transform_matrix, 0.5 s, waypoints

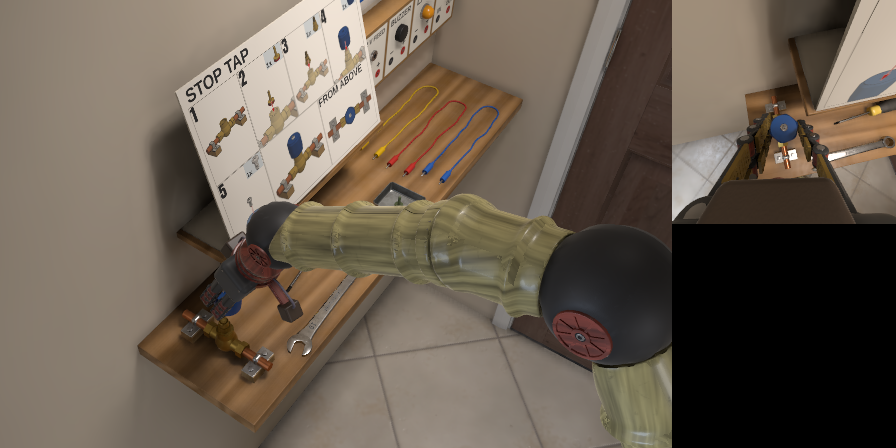R 585 -188 148, 43 -18 -88, -38 -93 1, 41. Camera 206 371 1040, 23 -63 -74, -93 -37 3
matrix: 0.820 -0.376 0.432 0.585 -0.329 -0.927 -0.182 -0.188 0.469 0.007 -0.883 0.148; gripper: 0.041

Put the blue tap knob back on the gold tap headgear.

matrix: 0.835 -0.320 0.447 0.592 -0.280 -0.947 -0.156 -0.180 0.473 0.005 -0.881 0.134; gripper: 0.030
